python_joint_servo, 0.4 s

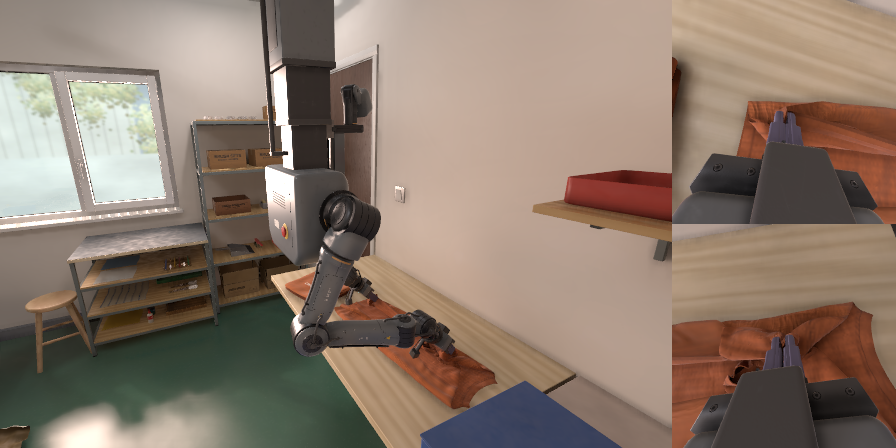R joints -27 -7 10 115 -17 -44 -2, 411 -248 856, 69 8 -72, 11 -99 0, 7. L joints 69 36 -146 113 27 -72 112, 391 205 836, 69 8 -72, 11 -99 0, 4. Torso joints 524. Base. Camera -357 -954 1587, 42 87 -27, 90 -44 -2
right.servo_j([-0.476, -0.115, 0.178, 2.014, -0.295, -0.762, -0.042])
right.gripper.move(0.007)
left.servo_j([1.212, 0.629, -2.540, 1.969, 0.480, -1.260, 1.948])
left.gripper.move(0.004)
torso.move(0.524)
base.move(0.000, 0.000, 0.000)

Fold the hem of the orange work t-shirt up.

right.servo_j([-0.490, -0.117, 0.175, 2.008, -0.280, -0.730, -0.059])
right.gripper.move(0.006)
left.servo_j([1.165, 0.631, -2.545, 1.951, 0.656, -1.258, 1.790])
left.gripper.move(0.003)
torso.move(0.522)
